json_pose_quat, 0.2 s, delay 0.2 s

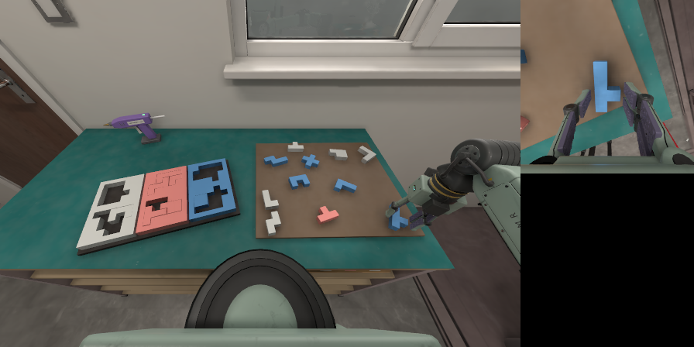R 463 -419 43, 1 0 -100, -45 -89 0, 53. Base. Head 0 50. Camera 233 0 517, 64 0 -77, 0 -100 0
{"arm": {"position": [0.463, -0.419, 0.043], "rotation": [0.001, -0.972, 0.234, -0.003], "gripper": 0.053}, "base": [0.000, 0.000, 0.000], "head": [0.001, 0.875]}

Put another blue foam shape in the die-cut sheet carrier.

{"arm": {"position": [0.463, -0.419, 0.038], "rotation": [0.001, -0.972, 0.234, -0.004]}, "head": [0.003, 0.873]}
